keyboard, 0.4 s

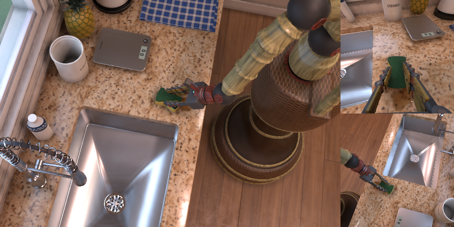R 77 1500 637, -63 74 24, 36 0 93, 37. Camera 2450, 5 93 36, 100 -5 0

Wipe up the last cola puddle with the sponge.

> d55 s12 z6
